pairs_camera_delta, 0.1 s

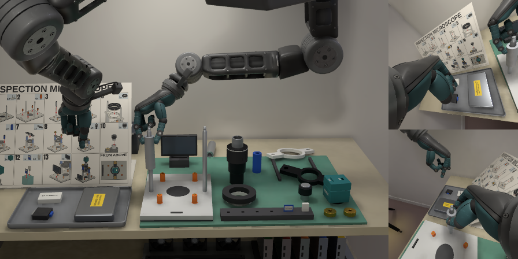R -118 25 1454, 0 98 -17, -100 1 1, 10, tips 17 29 124, 16 63 126, 6 45 63, -10 43 56. L -274 35 1355, 0 94 35, 43 31 -85, 0, tips 21 -44 80, 17 -48 125, 6 -43 75, -10 -40 66. Base. Camera 701, -1 -94 -35

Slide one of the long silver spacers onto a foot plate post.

R: position x=+0 y=+41 z=+15 rotation rx=+0.1 ry=+0.1 rz=+0.1 grip=-10 thumb thumb_x=+0 thumb_y=+16 thumb_z=-4 index index_x=+2 index_y=-15 index_z=-5 middle middle_x=+0 middle_y=+0 middle_z=+1 ring ring_x=+0 ring_y=+0 ring_z=+0 | L: position x=+0 y=+0 z=+0 rotation rx=+0.1 ry=+0.1 rz=+0.0 thumb thumb_x=+0 thumb_y=+0 thumb_z=+0 index index_x=+0 index_y=+0 index_z=+0 middle middle_x=+0 middle_y=+0 middle_z=+0 ring ring_x=+0 ring_y=+0 ring_z=+0 | base forward=+0 left=+0 turn_left=+0.0
